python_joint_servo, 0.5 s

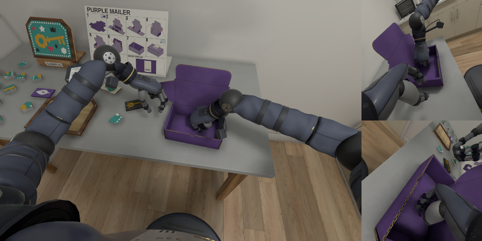R joints 64 25 -86 90 70 -54 -26, 509 1 15, 15 -16 -97, 6 99 -16, 0, tips 12 40 121, 23 44 123, 6 51 125, -10 42 60, -21 40 54. L joints 37 40 -28 98 85 -87 -32, 491 183 128, -19 -10 -98, -35 94 -3, 24, tips 15 -27 125, 24 -66 126, 7 -66 125, -10 -40 66, -21 -39 59. Torso joints 700. Base. Camera 120 15 602, 57 11 -81, 19 -98 0
right.servo_j([1.124, 0.433, -1.506, 1.576, 1.222, -0.941, -0.445])
right.gripper.move(0.000)
right.move_thumb(0.012, 0.040, 0.121)
right.move_index(0.023, 0.044, 0.123)
right.move_middle(0.006, 0.051, 0.125)
right.move_ring(-0.010, 0.042, 0.060)
right.move_little(-0.021, 0.040, 0.054)
left.servo_j([0.654, 0.699, -0.488, 1.704, 1.489, -1.524, -0.552])
left.gripper.move(0.024)
left.move_thumb(0.015, -0.027, 0.125)
left.move_index(0.024, -0.066, 0.126)
left.move_middle(0.007, -0.066, 0.125)
left.move_ring(-0.010, -0.040, 0.066)
left.move_little(-0.021, -0.039, 0.059)
torso.move(0.700)
base.move(0.000, 0.000, 0.000)

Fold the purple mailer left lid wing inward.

right.servo_j([1.186, 0.319, -1.572, 1.478, 1.215, -1.136, -0.411])
right.move_thumb(0.013, 0.041, 0.121)
right.move_index(0.027, 0.052, 0.126)
right.move_middle(0.006, 0.050, 0.124)
left.servo_j([0.593, 0.755, -0.361, 1.630, 1.572, -1.465, -0.217])
left.move_thumb(0.015, -0.027, 0.124)
